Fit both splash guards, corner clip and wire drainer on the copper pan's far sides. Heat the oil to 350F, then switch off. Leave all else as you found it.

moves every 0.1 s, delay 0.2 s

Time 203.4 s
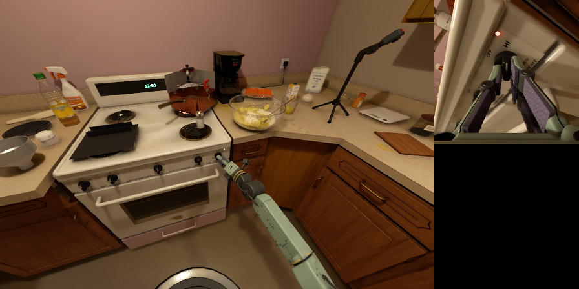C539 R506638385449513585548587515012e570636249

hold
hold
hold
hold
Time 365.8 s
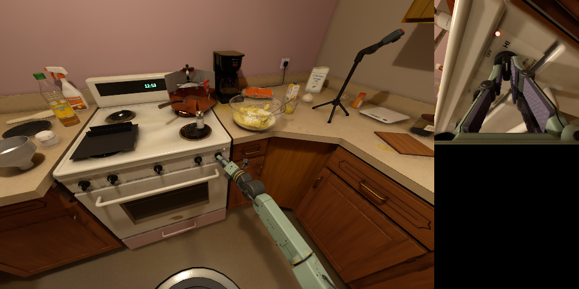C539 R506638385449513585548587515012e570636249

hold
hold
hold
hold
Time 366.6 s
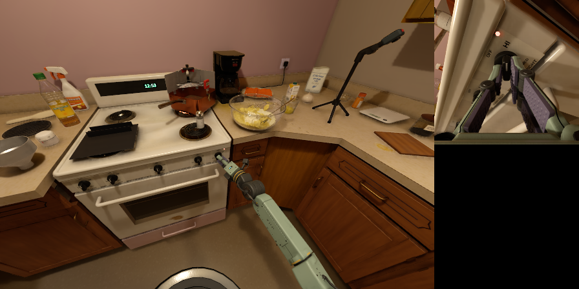C539 R506638385449513585548587515012e570636249

hold
hold
hold
hold
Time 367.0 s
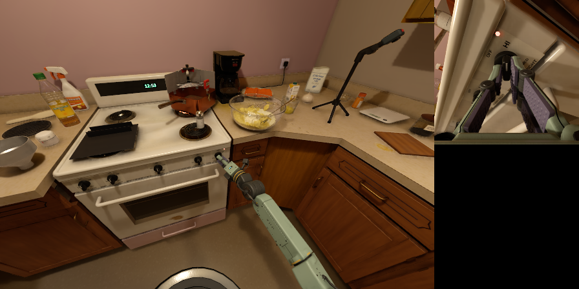C539 R506638385449513585548587515012e570636249

hold
hold
hold
hold
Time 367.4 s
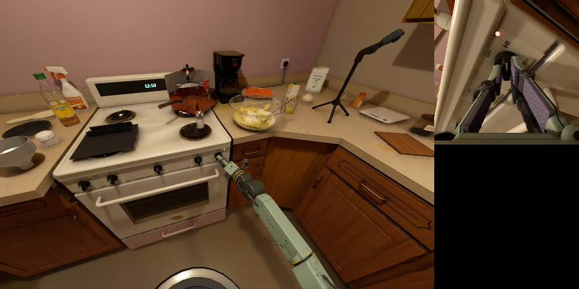C539 R506638385449513585548587515012e570636249

hold
hold
hold
hold
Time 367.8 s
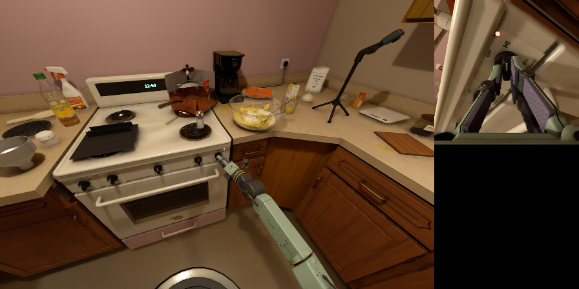C539 R506638385449513585548587515012e570636249

hold
hold
hold
hold
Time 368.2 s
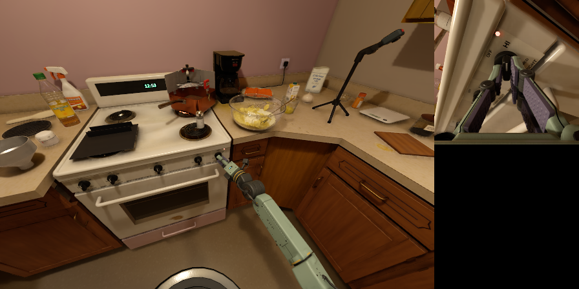C539 R506638385449513585548587515012e570636249

hold
hold
hold
hold
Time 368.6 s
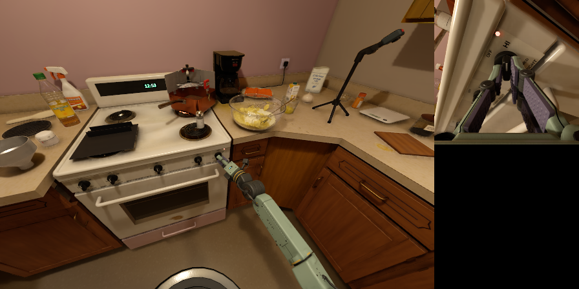C539 R506638385449513585548587515012e570636249

hold
hold
hold
hold
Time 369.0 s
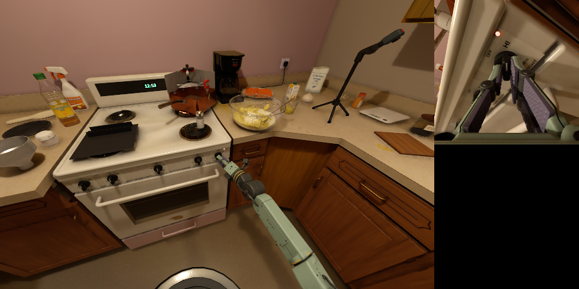C539 R506638385449513585548587515012e570636249

hold
hold
hold
hold
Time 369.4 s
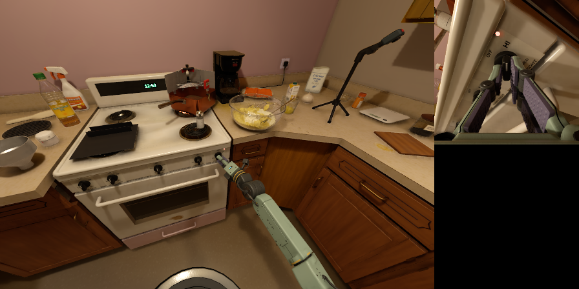C539 R506638385449513585548587515012e570636249

hold
hold
hold
hold
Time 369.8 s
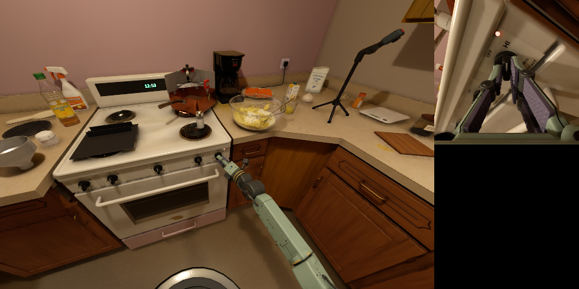C539 R506638385449513585548587515012e570636249

hold
hold
hold
hold
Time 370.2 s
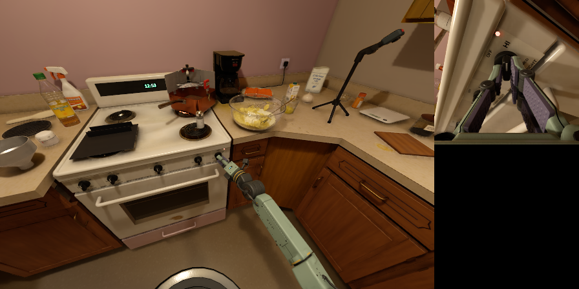C539 R506638385449513585548587515012e570636249

hold
hold
hold
hold
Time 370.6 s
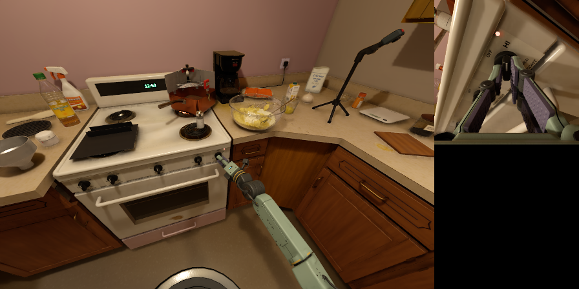C539 R506638385449513585548587515012e570636249

hold
hold
hold
hold
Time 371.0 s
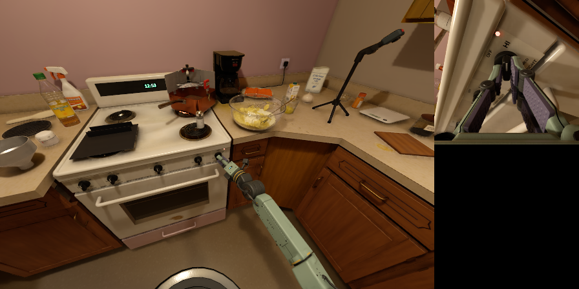C539 R506638385449513585548587515012e570636249

hold
hold
hold
hold
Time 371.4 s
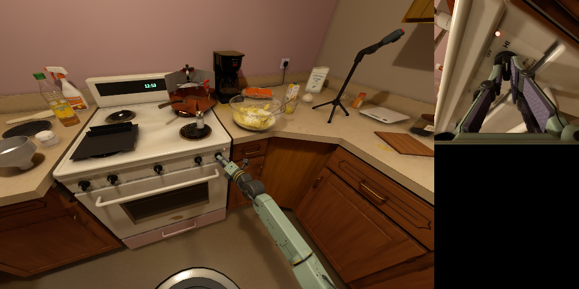C539 R506638385449513585548587515012e570636249

hold
hold
hold
hold
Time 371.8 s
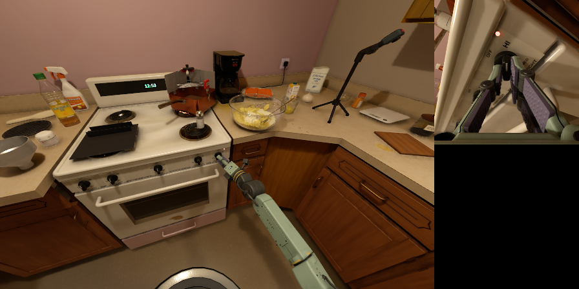C539 R506638385449513585548587515012e570636249

hold
hold
hold
hold
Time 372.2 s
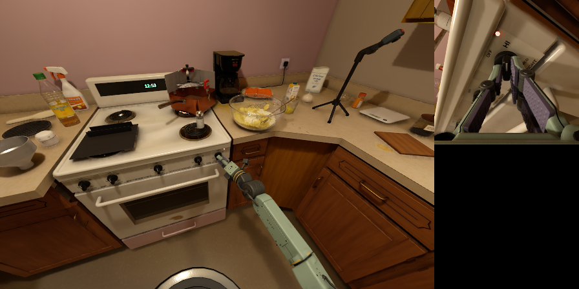C539 R506638385449513585548587515012e570636249

hold
hold
hold
hold
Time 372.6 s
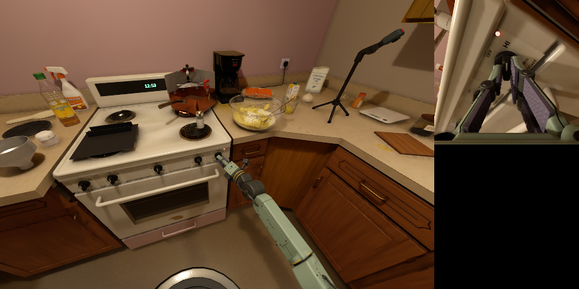C539 R506638385449513585548587515012e570636249

hold
hold
hold
hold
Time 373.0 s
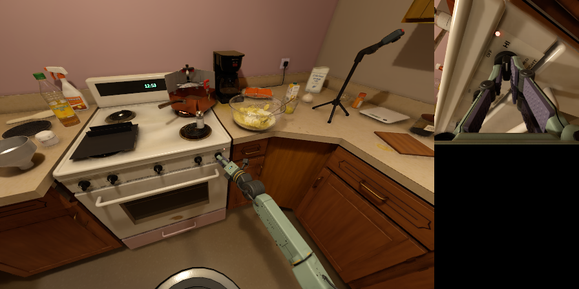C539 R506638385449513585548587515012e570636249

hold
hold
hold
hold
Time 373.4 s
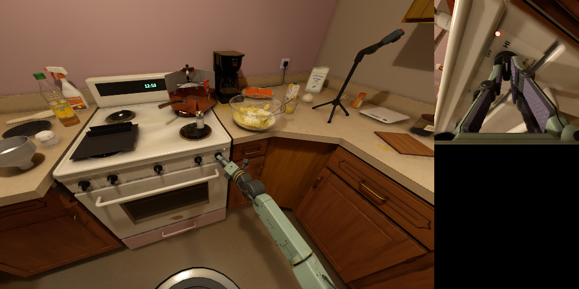C539 R506638385449513585548587515012e570636249

hold
hold
hold
hold
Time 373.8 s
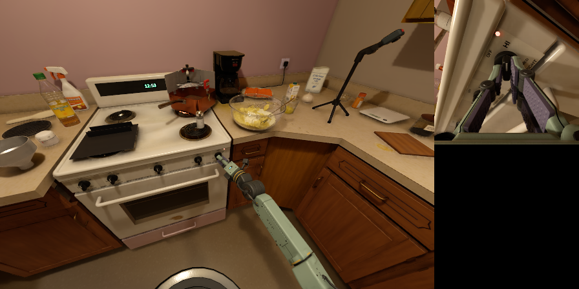C539 R506638385449513585548587515012e570636249

hold
hold
hold
hold
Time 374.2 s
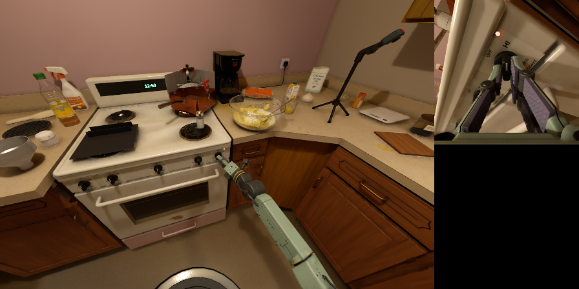C539 R506638385449513585548587515012e570636249

hold
hold
hold
hold
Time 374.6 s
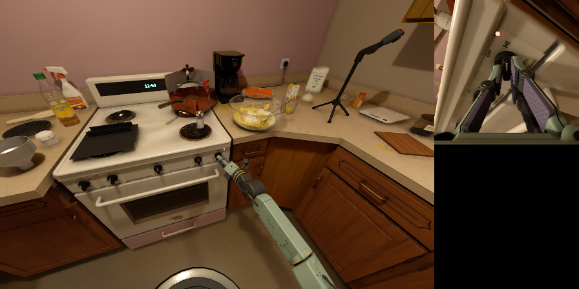C539 R506638385449513585548587515012e570636249

hold
hold
hold
hold
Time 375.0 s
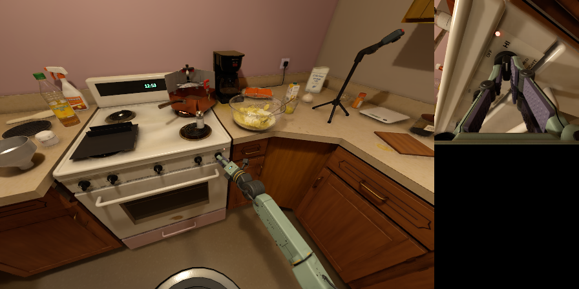C539 R506638385449513585548587515012e570636249

hold
hold
hold
hold
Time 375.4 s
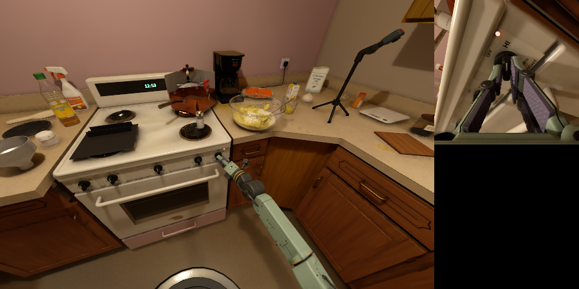C539 R506638385449513585548587515012e570636249

hold
hold
hold
hold
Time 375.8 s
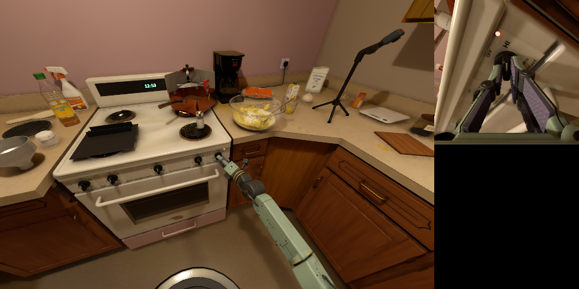C539 R506638385449513585548587515012e570636249

hold
hold
hold
hold
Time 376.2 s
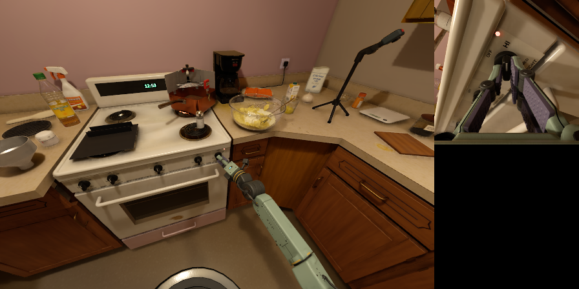C539 R506638385449513585548587515012e570636249

hold
hold
hold
hold
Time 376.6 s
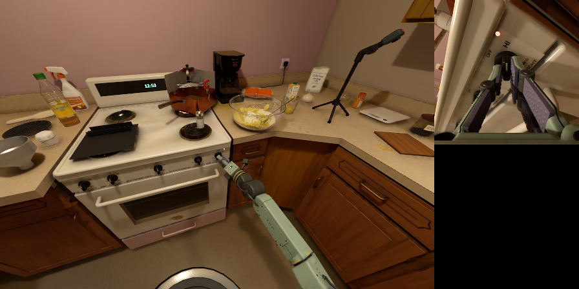C539 R506638385449513585548587515012e570636249

hold
hold
hold
hold
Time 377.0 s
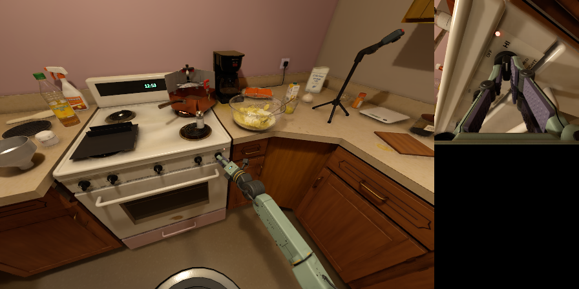C539 R506638385449513585548587515012e570636249

hold
hold
hold
hold
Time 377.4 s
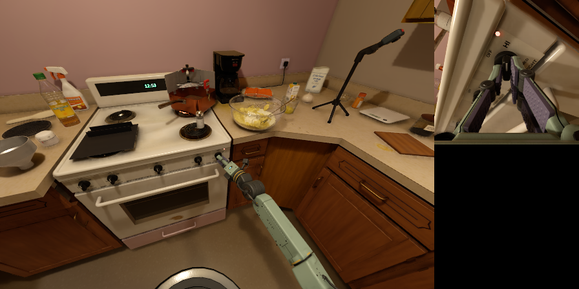C539 R506638385449513585548587515012e570636249

hold
hold
hold
hold
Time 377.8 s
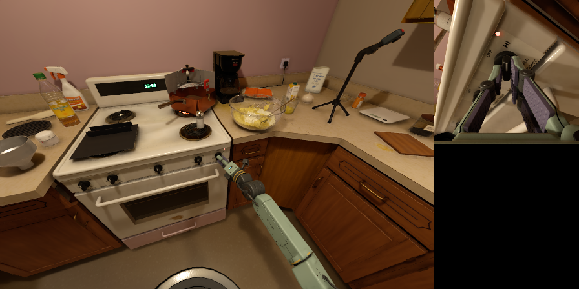C539 R506638385449513585548587515012e570636249

hold
hold
hold
hold
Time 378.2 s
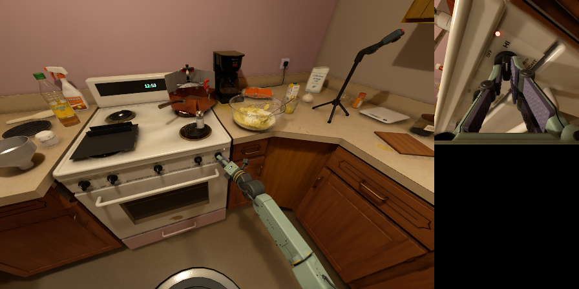C539 R506638385449513585548587515012e570636249

hold
hold
hold
hold
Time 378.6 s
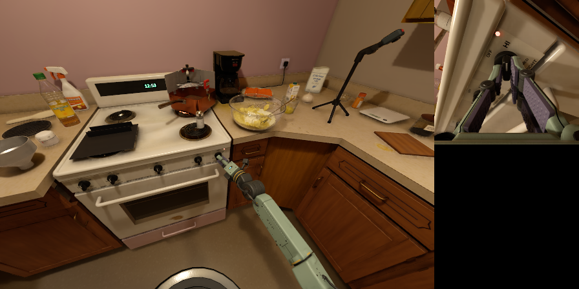C539 R506638385449513585548587515012e570636249

hold
hold
hold
hold
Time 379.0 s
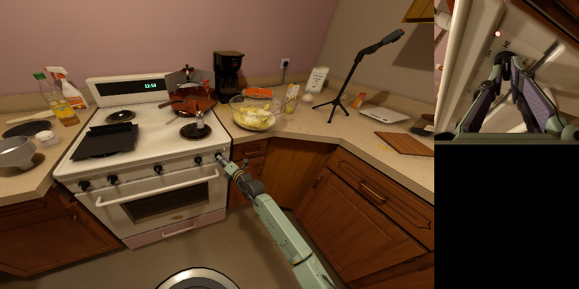C539 R506638385449513585548587515012e570636249

hold
hold
hold
hold
